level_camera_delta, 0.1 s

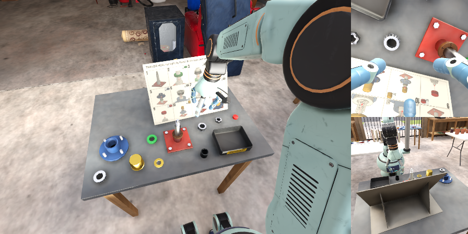R 107 472 447, -11 99 1, -99 -11 -8, 70, tips 0 -43 147, 37 22 147, -37 22 146. Base. Camera 650, 0 77 64, 100 0 0

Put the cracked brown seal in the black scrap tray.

R457488473497499520501t500500500i500500500m499500500 B500500500
